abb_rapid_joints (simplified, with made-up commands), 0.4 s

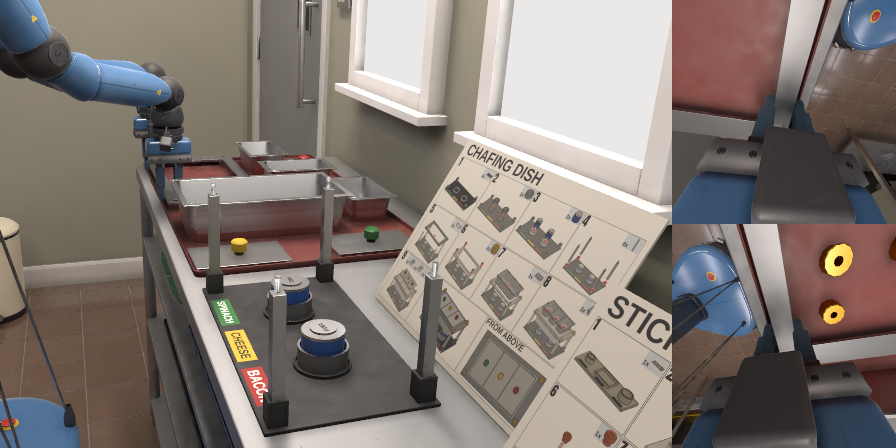R joints -38 27 50 0 -78 -53, 477 92 26, 0 0 -100, 100 1 0, 27. L joints 20 11 74 0 -86 -110, 475 362 27, 0 0 -100, -100 -1 0, 27. Torso joints 816. Base. Camera 277 -1476 490, 34 88 -32, 94 -35 4
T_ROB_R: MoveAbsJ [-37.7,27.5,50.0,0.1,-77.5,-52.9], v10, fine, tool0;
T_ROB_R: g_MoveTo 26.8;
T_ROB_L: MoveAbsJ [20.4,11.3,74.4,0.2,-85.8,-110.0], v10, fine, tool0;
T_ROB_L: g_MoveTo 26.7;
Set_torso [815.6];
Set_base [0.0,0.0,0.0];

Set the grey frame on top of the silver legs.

T_ROB_R: MoveAbsJ [-37.7,26.3,54.3,0.0,-80.6,-52.8], v50, fine, tool0;
T_ROB_R: g_MoveTo 15.4;
T_ROB_L: MoveAbsJ [20.5,10.8,77.4,0.2,-88.3,-110.2], v30, fine, tool0;
T_ROB_L: g_MoveTo 15.1;
